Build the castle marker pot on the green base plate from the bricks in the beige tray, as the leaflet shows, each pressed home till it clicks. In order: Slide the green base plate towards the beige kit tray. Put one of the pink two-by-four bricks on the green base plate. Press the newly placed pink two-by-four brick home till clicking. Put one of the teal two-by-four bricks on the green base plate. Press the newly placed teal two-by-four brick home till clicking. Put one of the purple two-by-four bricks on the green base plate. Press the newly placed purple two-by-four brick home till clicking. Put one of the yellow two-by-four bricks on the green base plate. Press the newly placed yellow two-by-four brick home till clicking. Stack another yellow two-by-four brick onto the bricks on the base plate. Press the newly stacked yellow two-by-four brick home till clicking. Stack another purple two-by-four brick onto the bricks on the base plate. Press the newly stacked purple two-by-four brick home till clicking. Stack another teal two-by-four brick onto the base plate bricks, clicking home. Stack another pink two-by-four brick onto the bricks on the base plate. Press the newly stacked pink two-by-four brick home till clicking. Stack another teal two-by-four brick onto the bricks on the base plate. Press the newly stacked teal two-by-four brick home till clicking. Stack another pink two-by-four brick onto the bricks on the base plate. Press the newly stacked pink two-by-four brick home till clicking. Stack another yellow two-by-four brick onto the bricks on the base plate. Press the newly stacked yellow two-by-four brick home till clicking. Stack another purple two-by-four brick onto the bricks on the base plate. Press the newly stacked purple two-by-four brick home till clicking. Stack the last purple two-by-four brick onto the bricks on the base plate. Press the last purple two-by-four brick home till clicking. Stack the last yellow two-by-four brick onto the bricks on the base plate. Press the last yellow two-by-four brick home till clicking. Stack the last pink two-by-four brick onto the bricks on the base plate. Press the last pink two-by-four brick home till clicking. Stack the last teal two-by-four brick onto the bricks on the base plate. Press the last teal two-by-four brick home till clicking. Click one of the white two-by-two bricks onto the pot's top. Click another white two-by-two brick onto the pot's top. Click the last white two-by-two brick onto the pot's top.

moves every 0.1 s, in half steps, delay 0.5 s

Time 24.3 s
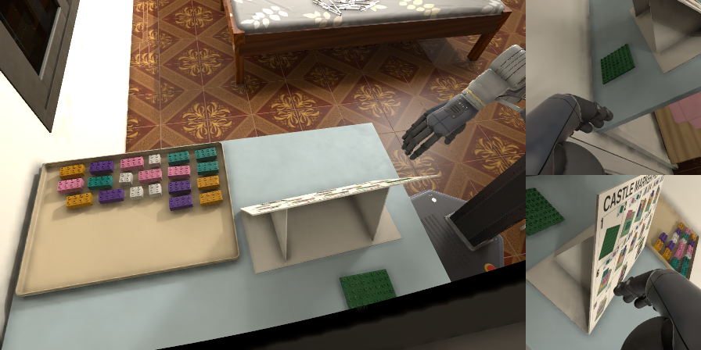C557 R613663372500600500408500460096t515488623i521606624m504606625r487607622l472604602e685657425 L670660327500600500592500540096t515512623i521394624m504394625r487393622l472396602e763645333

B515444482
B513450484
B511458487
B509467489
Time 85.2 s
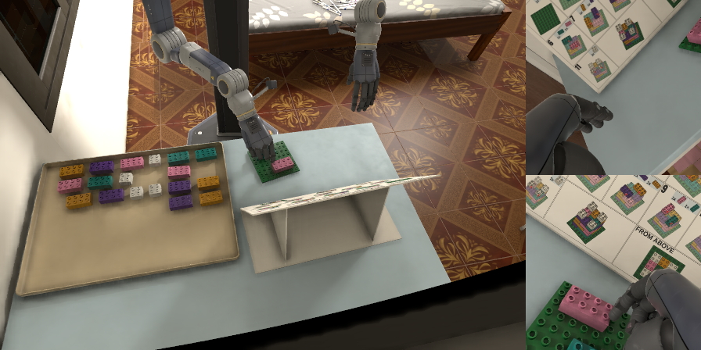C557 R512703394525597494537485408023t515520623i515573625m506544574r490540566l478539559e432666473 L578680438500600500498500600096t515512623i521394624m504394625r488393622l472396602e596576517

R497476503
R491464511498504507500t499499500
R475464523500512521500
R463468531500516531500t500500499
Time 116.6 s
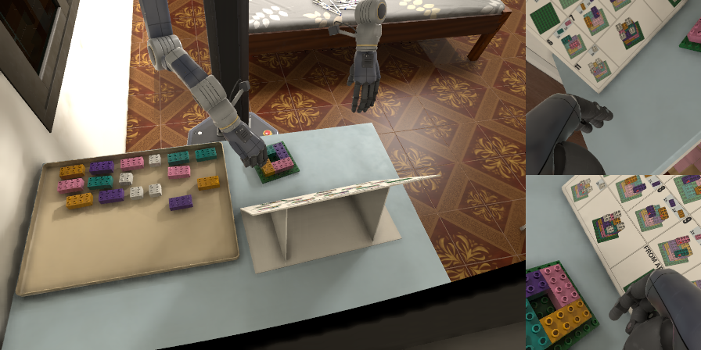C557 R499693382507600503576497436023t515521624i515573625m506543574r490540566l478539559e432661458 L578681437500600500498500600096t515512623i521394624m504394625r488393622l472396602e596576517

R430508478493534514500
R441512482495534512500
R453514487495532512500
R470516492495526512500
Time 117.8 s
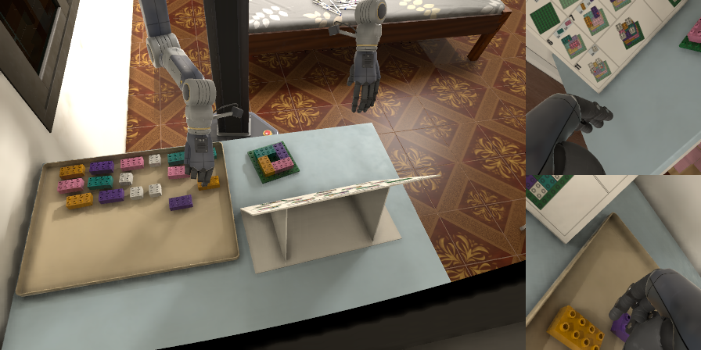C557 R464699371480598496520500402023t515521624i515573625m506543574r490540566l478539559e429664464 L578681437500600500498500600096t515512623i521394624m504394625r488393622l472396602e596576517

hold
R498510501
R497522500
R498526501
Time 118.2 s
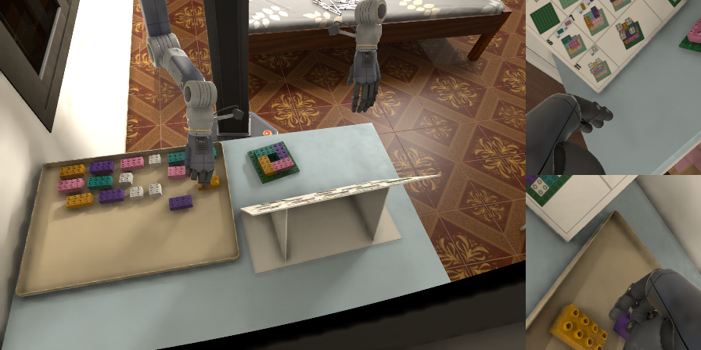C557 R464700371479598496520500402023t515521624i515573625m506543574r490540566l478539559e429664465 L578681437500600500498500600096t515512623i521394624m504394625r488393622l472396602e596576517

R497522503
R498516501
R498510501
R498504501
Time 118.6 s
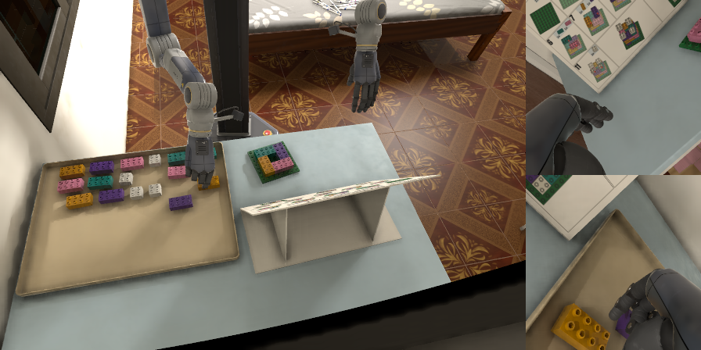C557 R464702371479598496520500402023t515521624i515573625m506543574r490540566l478539559e429664465 L578681437500600500498500600096t515512623i521394624m504394625r488393622l472396602e596576517

hold
hold
hold
Rt500505500i500495500
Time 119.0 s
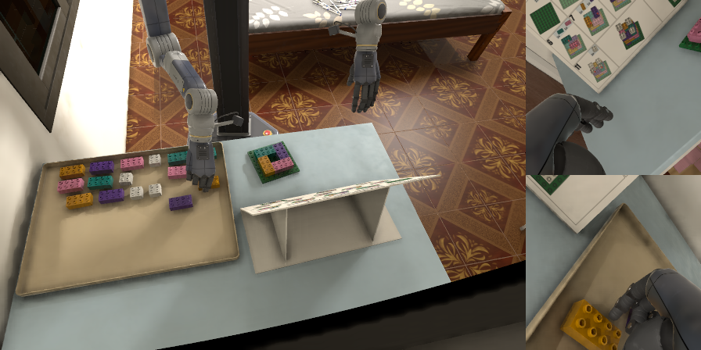C557 R464707371479598496520500402023t515521624i515573625m506543574r490540566l478539559e429664465 L578681437500600500498500600096t515512623i521394624m504394625r488393622l472396602e596576517

hold
Rt500505500i500495500
Rt500505500i500494500
Rt501506499i501493499
Rt502518494i503481494m500500497r500501498l501500498
Rt503530489i505470488r500500497
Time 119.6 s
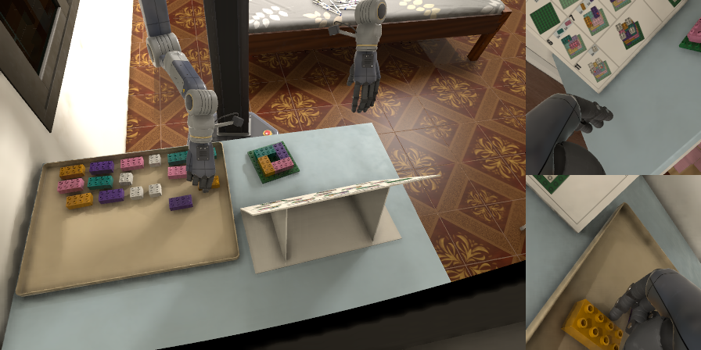C557 R464707371479598496520500402021t515522624i515572625m506543574r490540566l478539559e429664465 L578681437500600500498500600096t515512623i521394624m504394625r488393622l472396602e596576517

Rt504533487i505468486m500500497l501500497
R498490501t503533487i503468486m500500497r500500497
R498476501t505533487m500500497r500500497l501500497
R506462508499498498500t506533487m500500497
R520454517500496500500m500500497r500500497l500500498
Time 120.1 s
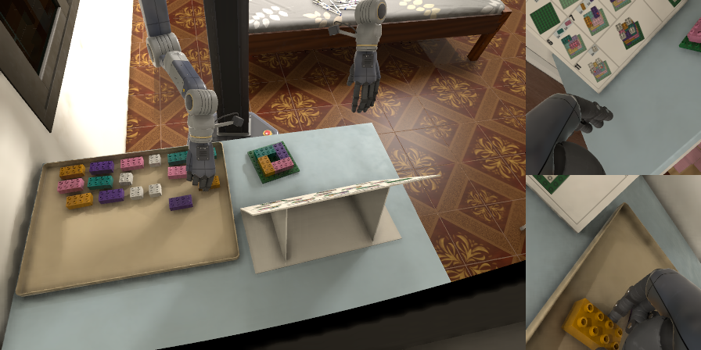C557 R464707371479598496520500402015t515526624i516568626m506544574r490540565l479539559e429664465 L578681437500600500498500600096t515512623i521394624m504394625r488393622l472396602e596576517

R541458531500494500500m500500497l500500498
R564470543500492500500
R578482552500492500500t507533487m500500497r500501498l500501498
R583488556500492500500
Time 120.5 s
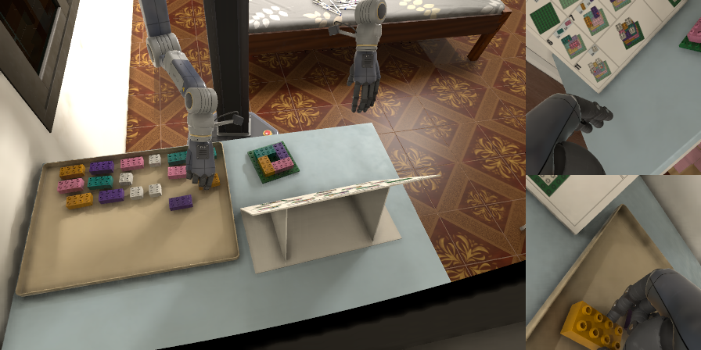C557 R464705371479598496520500402013t513527624i517567625m506544569r490540562l479539556e429664465 L578681437500600500498500600096t515512623i521394624m504394625r488393622l472396602e596576517

R583492556500492500500
R583494556500492500500m500501498r499501499l500501499
R583496556500492500500
R583498556502492499500
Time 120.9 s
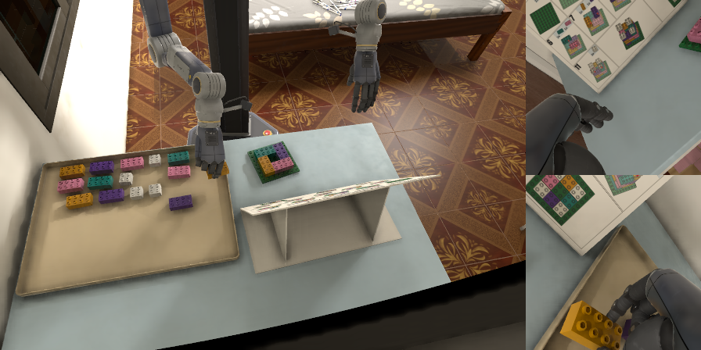C557 R473697376480598495524500403013t514527624i518567625m506544566r490540559l479539553e431664465 L578681437500600500498500600096t515512623i521394624m504394625r488393622l472396602e596576517

R575500552502492499500r500501499l500501499
R563500544500492500500
R549504534500494500500
R533508524502494499500
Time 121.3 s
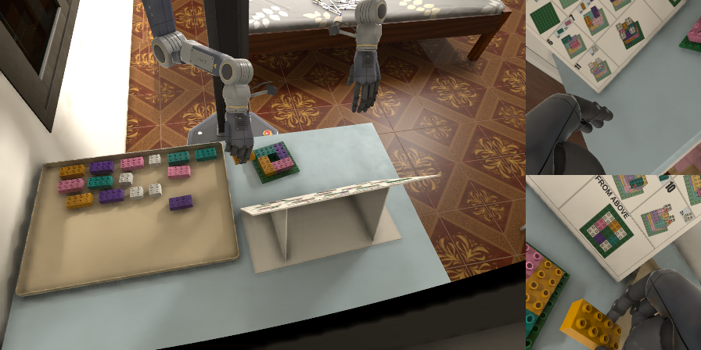C557 R492695388480598493530499405014t516527624i518567625m506544564r490541557l479540552e435664465 L578681437500600501498499600096t515512623i521394624m504394625r488393622l472396602e596576517

R517510514
R505508506
R500506503
R498506501
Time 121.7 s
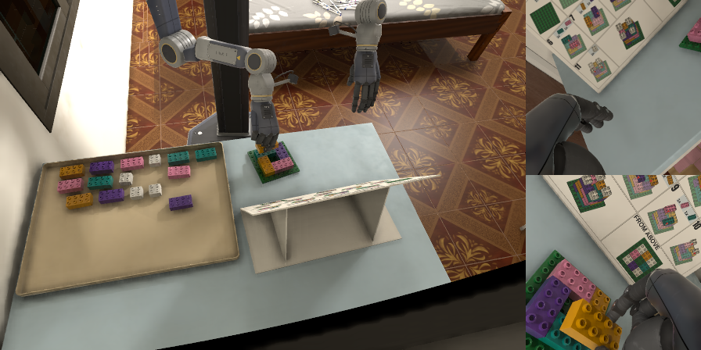C557 R509695398480598492535500406014t516527624i518567625m506545562r490542556l478542551e442662464 L578681437500600500498500600096t515512623i521394624m504394625r488393622l472396602e596576517

R498504501t506533486r500501500
R498502501
hold
hold
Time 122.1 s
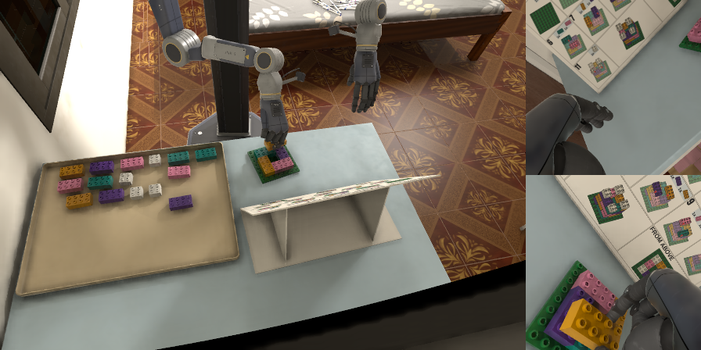C557 R514697402481598492538500407014t516527624i518567625m506545562r490542556l478542551e444661464 L578681437500600500498500600096t515512623i521394624m504394625r488393622l472396602e596576517

hold
R494502502497500503500
R491504502495500504500
R494506502
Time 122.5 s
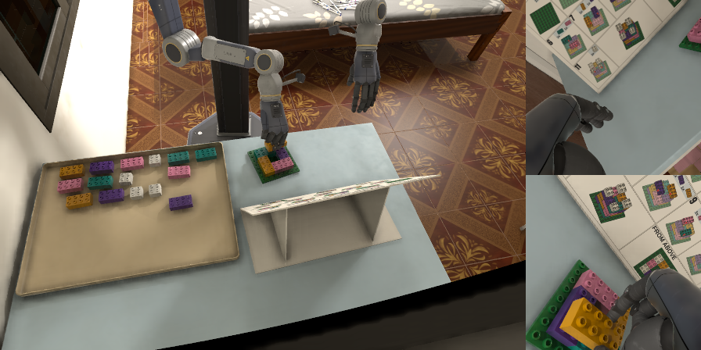C557 R514698402481598492538500407014t517527624i518567625m506545562r490543556l478542551e444661464 L578681437500600500498500600096t515512623i521394624m504394625r488393622l472396602e596576517

R497506500497500500500
R498508501
R497508503
R497512503
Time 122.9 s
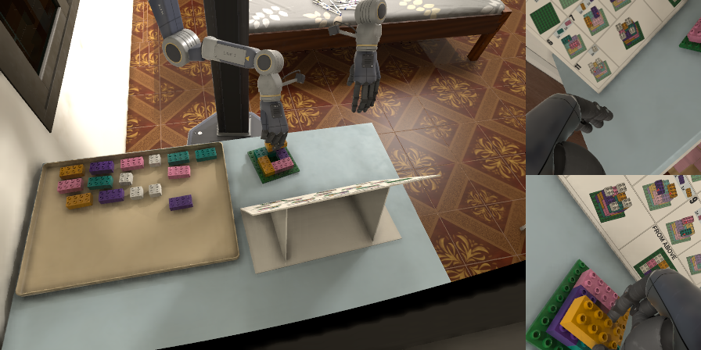C557 R514698402480598492538500407014t518527624i517567625m506545562r490543556l478542551e443661464 L578681437500600500498500600096t515512623i521394624m504394625r488393622l472396602e596576517

R498516501
R498522501
R497530503
R497528503
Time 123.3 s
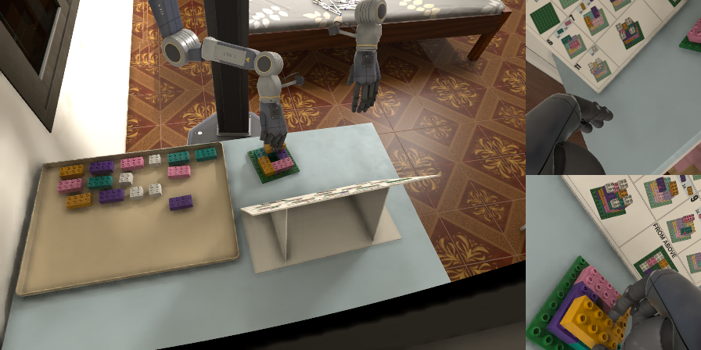C557 R513700402479597490538498407014t518527624i517567625m506545562r490543556l478542551e443661465 L578681437500600500498500600096t515512623i521394624m504394625r488393622l472396602e596576517

Rt503533487
R496518501
R496512501
R496508501
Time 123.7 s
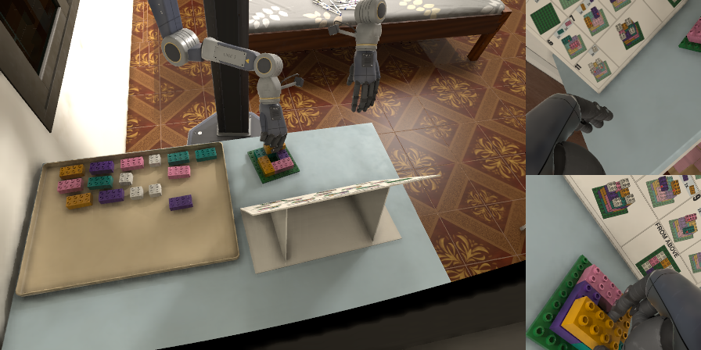C557 R513702402480597489538498407014t517527624i517567625m506545562r490543556l478542551e443661465 L578680437500600500498500600096t515512623i521394624m504394625r488393622l472396602e596576517

R496504501
hold
hold
R497504503t501525492i502476491
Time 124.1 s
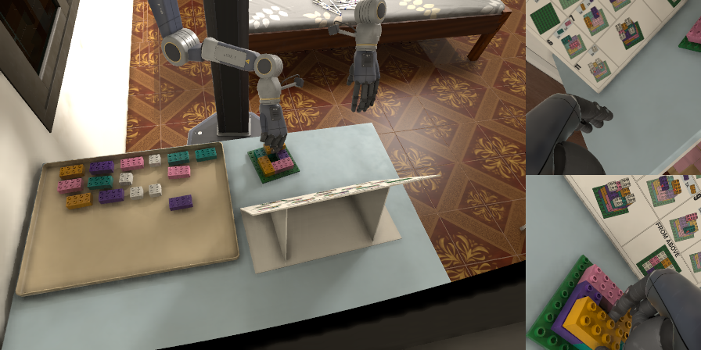C557 R514702402480597489538497407014t516527624i517566625m506545562r490543556l478542551e443661465 L578681437500600500498500600096t515512623i521394624m504394625r488393622l472396602e596576517

Rt500509498i500491498
Rt500499500i500501500
Rt500498500i501502500
Rt500497500i501503500
Rt501496500i501503500
Ri501503500
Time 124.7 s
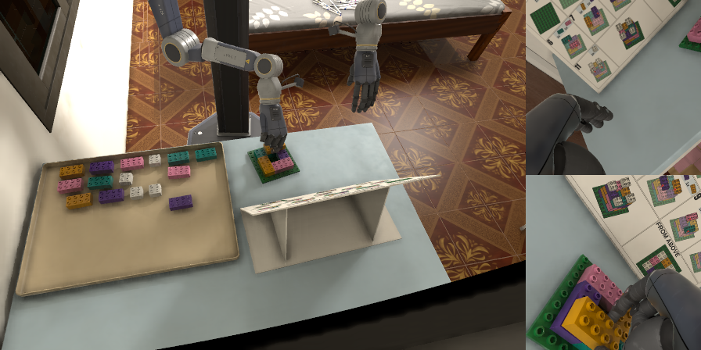C557 R514702402479597490538498407014t516527624i516567625m506545562r490543556l478542551e443661465 L578681437500600500498500600096t515512623i521394624m504394625r488393622l472396602e596576517

Rt500497500i500502500m500500502r500499501l500499501
R498494501i499501500m500499506r500498504
R498472501i498500500m500498507l501498505
R498452501500500497500t499500500m500499507r500499507l501499504
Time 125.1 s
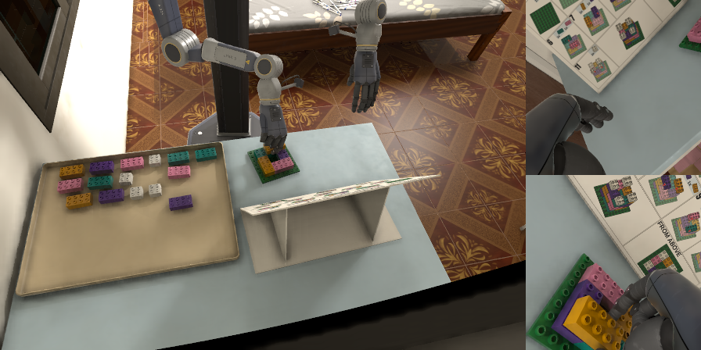C557 R513702402479597490538498407019t516524624i517570625m506545562r490543556l478542551e443662465 L578681437500600501498499600096t515512623i521394624m504394625r488393622l472396602e596576517

R502462496503500487500i499500500m500500506l501499506
R506482492504498476500r500500504
R507494489503498472500r500500502l500499504
R507496489504498471500m500500502r500500502l500500502
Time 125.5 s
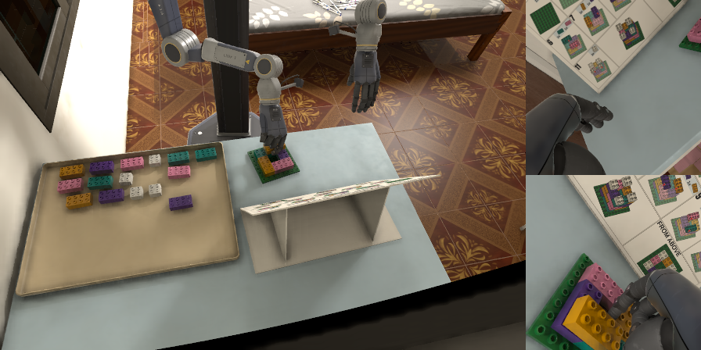C557 R513701402479597490538498407023t516520624i517572625m506544566r490541558l478541552e443662465 L578681437500600500498500600096t515512623i521394624m504394625r488393622l472396602e596576517

R508498491503498469500l500500501
R506502492503498469500
R506504492503498469500
R505504491503498472500
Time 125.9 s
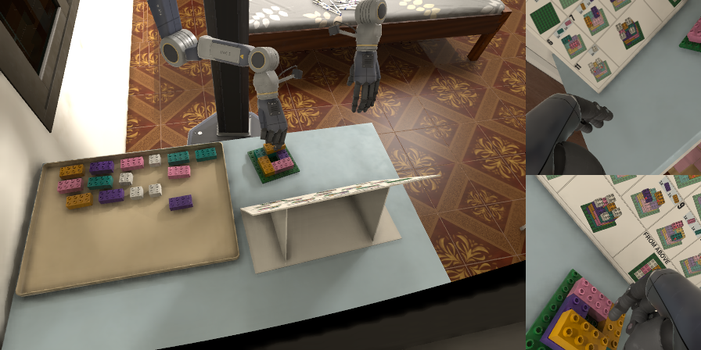C557 R515695400491599491538495408023t515520624i515572625m506543573r490541564l479539558e441662465 L578681437500600500498500600096t515512623i521394624m504394625r488393622l472396602e596576517

R503510495503498482500
R499516498
R498522501
R498524501
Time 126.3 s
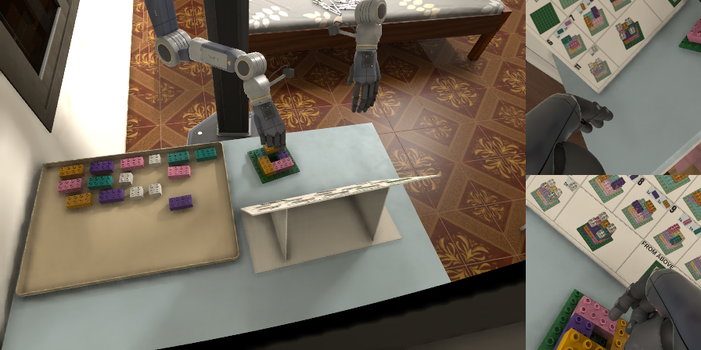C557 R518695398514599493538489408023t515520624i515572625m506543574r490541566l479539559e437664468 L578681437500600500498500600096t515512623i521394624m504394625r488393622l472396602e596576517

R498534504t500501501
R497544503
R495544504
R494542502
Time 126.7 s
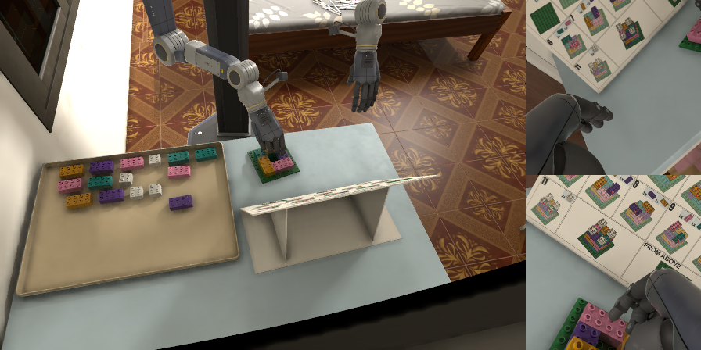C557 R519697397525597495537486408022t515521624i515572625m506543574r490541566l479539559e434665470 L578681437500600500498500600096t515512623i521394624m504394625r488393622l472396602e596576517

R496530501
R497518500t500499502
R497506500t499498502
R497498503
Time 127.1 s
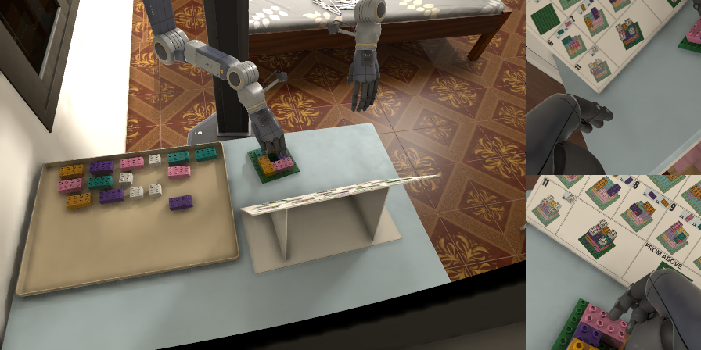C557 R519698397526597495537485408022t515521623i515572625m506543574r490541566l479539559e434665470 L578680438500600500498500600096t515512623i521394624m504394625r488393622l472396602e596576517

R497484503t499498501
R494470505497502503500
R482462515499508514500t500500499
R468464530499514527500
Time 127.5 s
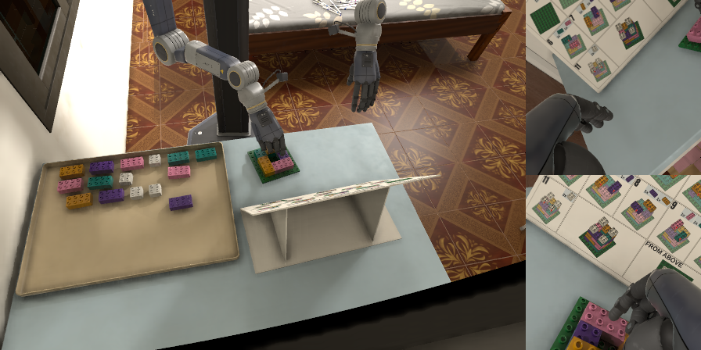C557 R519698397524597496537487408021t515522624i515572625m506543574r490541566l479539559e434665470 L578681437500600500498500600096t515512623i521394624m504394625r488393622l472396602e596576517

R460470533499516533500
R462478532500516534500
R474488519501512523500
hold
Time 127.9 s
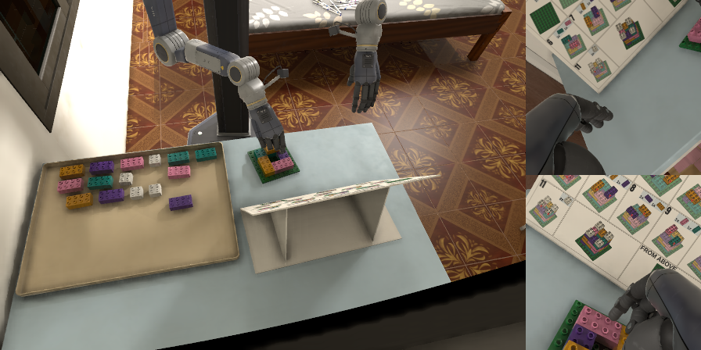C557 R518694397522597495536487408023t515520626i515573625m506543574r490541566l479539559e435665470 L578681437500600501498499600096t515512623i521394624m504394625r488393622l472396602e596576517

hold
hold
R486498493500500503500
R473498481
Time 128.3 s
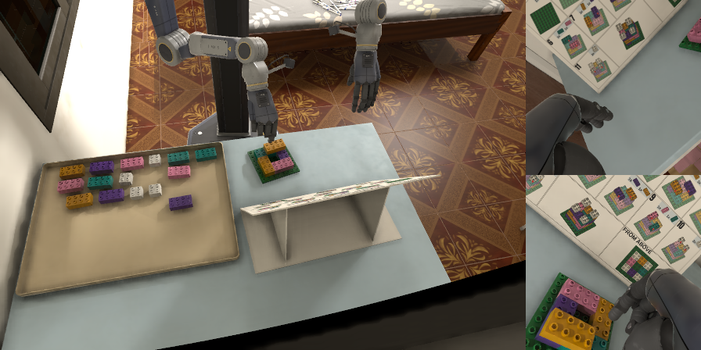C557 R510688404499600494528494404022t515521625i515573625m506543574r490541566l479539559e437664469 L578681437500600500498500600096t515512623i521394624m504394625r488393622l472396602e596576517

R456500466501502504500
R442500455499502506500
R430502444499502506500
R422504438499502506500
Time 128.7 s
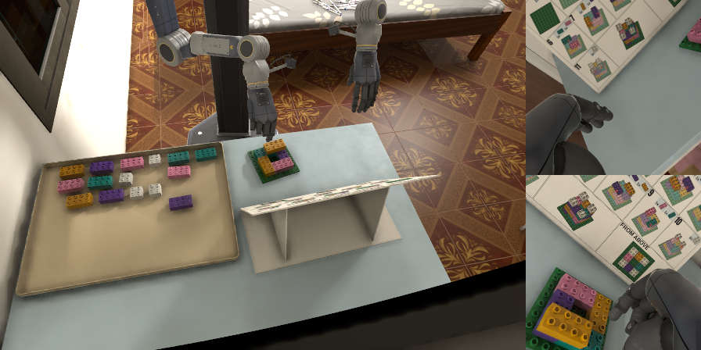C557 R509688404497600494527495404022t515521625i515573625m506543574r490541566l479539559e438664469 L578681437500600501498499600096t515512623i521394624m504394625r488393622l472396602e596576517

R418506436499502506500
R418508436499502506500
R418510436499502506500
R418510436499502506500
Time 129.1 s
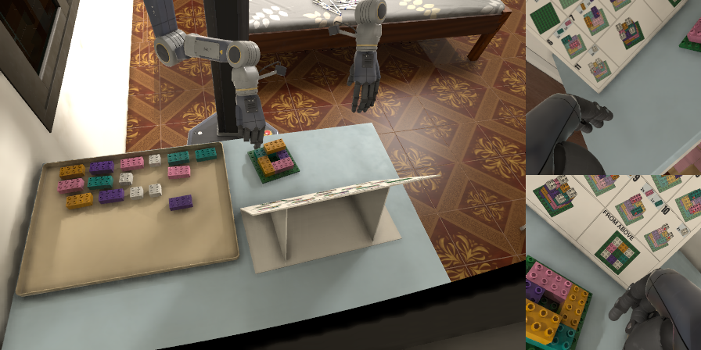C557 R500688397494600494526496404022t515521625i515573625m506543574r490541566l479539559e436664468 L578681437500600500498500600096t515512623i521394624m504394625r488393622l472396602e596576517

R418510436499502506500
R418512436498502504500
R418512436498502504500
R420514439499502506500
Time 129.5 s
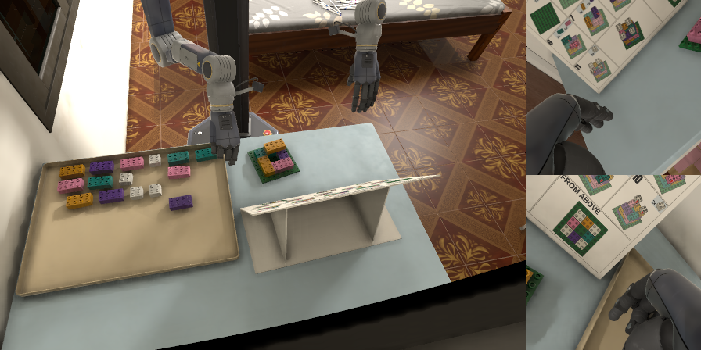C557 R480690381489599495525498403022t515521625i515573625m506543574r490541566l479539559e432665467 L578681437500600500498500600096t515512623i521394624m504394625r488393622l472396602e596576517

R431514446499504506500
R442516455499502506500
R459518469498502504500
R475518482
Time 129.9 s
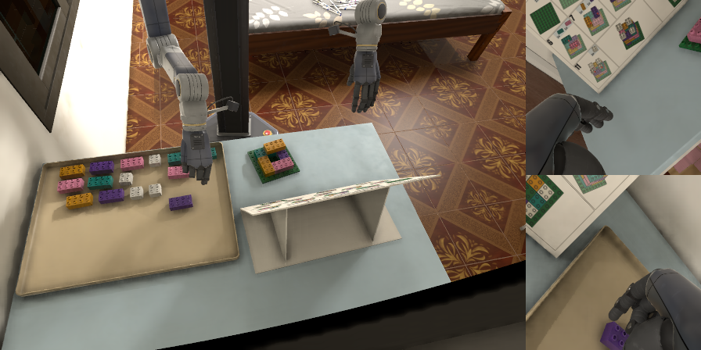C557 R462693367485599495523499403022t515521625i515573625m506543574r490541566l479539559e430663463 L578681437500600500498500600096t515512623i521394624m504394625r488393622l472396602e596576517

R489512493498500501500
R494508499
R498506501
R498506501
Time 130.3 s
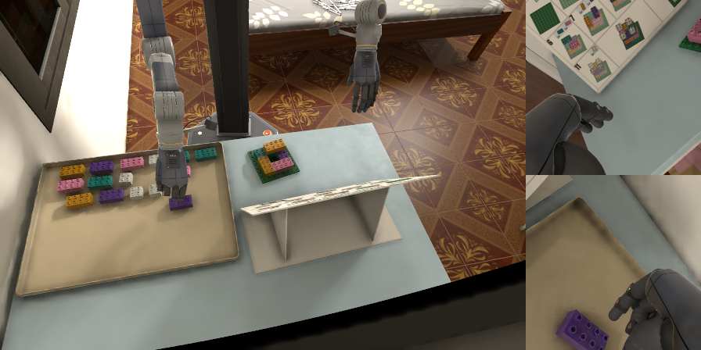C557 R448697355481598496522500402022t515521625i515573625m506543574r490541566l479539559e428661456 L578681437500600500498500600096t515512623i521394624m504394625r488393622l472396602e596576517

hold
R497500503
hold
hold
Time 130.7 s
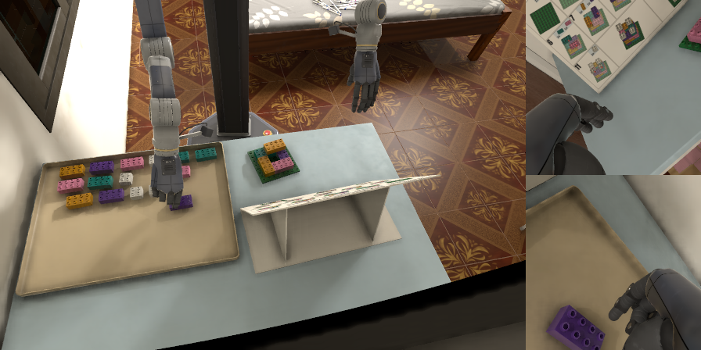C557 R446700354480598495522500402022t515521625i515573625m506543574r490541566l479539559e427660455 L578681437500600500498500600096t515512623i521394624m504394625r488393622l472396602e596576517

hold
R500512503
R501524502
R500526503
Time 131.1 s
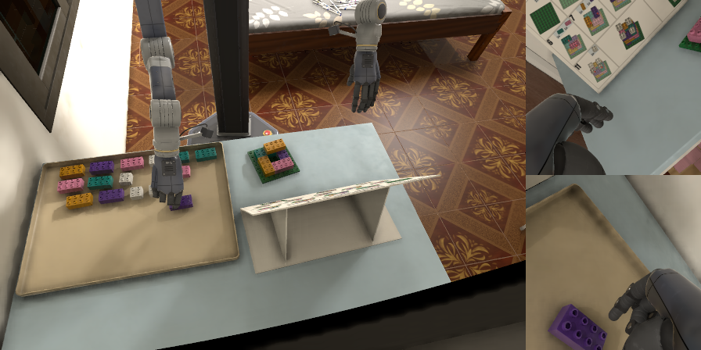C557 R446700354480598495522500402022t515521625i515573625m506543574r490541566l479539559e427660455 L578681437500600501498499600096t515512623i521394624m504394625r488393622l472396602e596576517

R498520501
R498516501
R498510501
hold
hold
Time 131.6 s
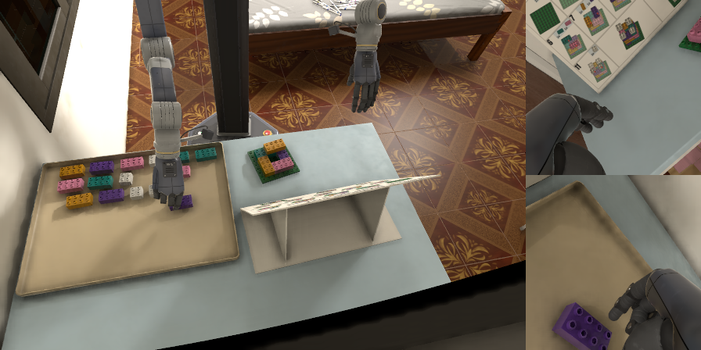C557 R446703354480598495522500402022t515521625i515573625m506543574r490541566l479539559e427660456 L578681437500600500498500600096t515512623i521394624m504394625r488393622l472396602e596576517

hold
Rt500505500i500495500
hold
Rt500505500
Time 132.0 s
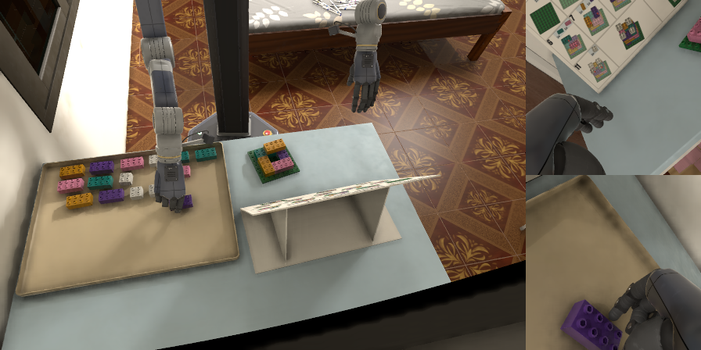C557 R446707354480598495522500402022t515521625i515573625m506543574r490541566l479539559e427661456 L578681437500600500498500600096t515512623i521394624m504394625r488393622l472396602e596576517

R498500501t500505500i500495500
Rt500507498i500493498m500500499
Rt502519494i503481494m500500497r500500497l500500498
Rt503531488i504470488l501500497
Rt504533487i505469487m500500497
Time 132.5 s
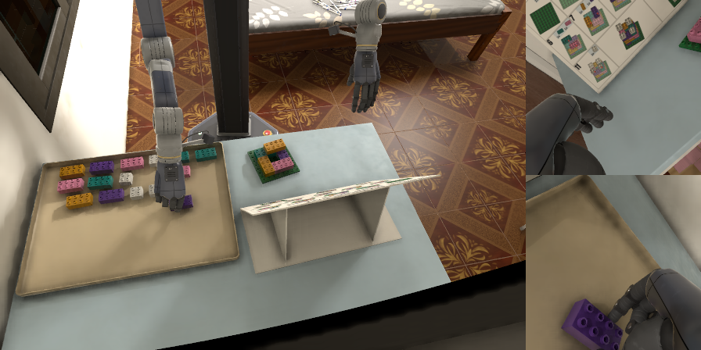C557 R446707354480598495522500402017t515524625i515569626m506543574r490541566l479539559e427661456 L578681437500600500498500600096t515512623i521394624m504394625r488393622l472396602e596576517

R498492504i499469486m500500497r500500497l501501497
R498478504t511530488i490472486m500500497
R507460505t514530488m500500497r500500497l500500498
R524450514500498500500t513532488i502470487m500500497r500500497l500500498
R550454526500494500500
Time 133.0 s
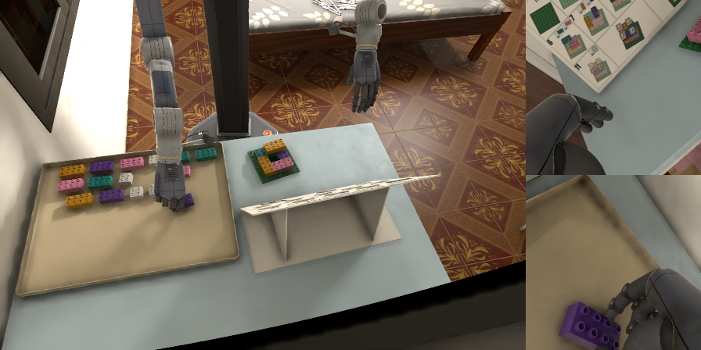C557 R446707353480598495522499402011t513528623i529565625m506543572r490541563l479539557e427661456 L578681437500600500498500600096t515512623i521394624m504394625r488393622l472396602e596576517

R575466536500494500500t505533487i504471488m500500497r500501497l500501498
R588476543500494500500t501533487m500500497l500501498
R591484546501494502500
R591488546501494502500t498533487m500501498r499501498
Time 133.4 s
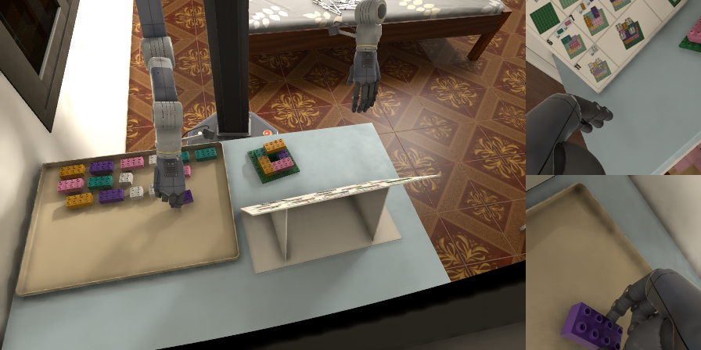C557 R447701354480598495522500402014t515526624i518566625m506543568r490541561l479540555e427661456 L578681437500600501498499600096t515512623i521394624m504394625r488393622l472396602e596576517

R593488545500494500500
R593488545500494497500
R593488545502494499500
R593490545500494500500
